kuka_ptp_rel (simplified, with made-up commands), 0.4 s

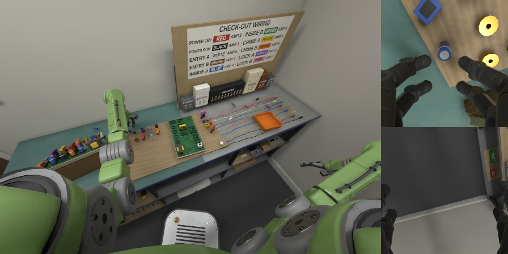R joints 56 -15 87 44 66 -154 -2, 319 -541 127, 0 0 -100, 98 20 0, 126, tips 18 -74 147, 18 74 147, -18 74 147, -18 -74 147. L joints 25 25 40 39 42 -128 20, 574 449 61, -1 8 -100, -100 -1 1, 32, tips 18 24 146, 18 -24 147, -18 -24 146, -18 24 147. Torso joints 737. Base. Camera 109 8 717, 61 5 -79, 9 -100 0

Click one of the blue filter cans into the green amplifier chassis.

R: PTP_REL {A1 -0.08, A2 -0.09, A3 0.09, A4 0.02, A5 -0.02, A6 -0.02, A7 0.08}
L: PTP_REL {A1 0.05, A2 0.14, A3 -0.23, A4 -0.10, A5 -0.12, A6 0.27, A7 -0.08}
L: GRIP(32.2)
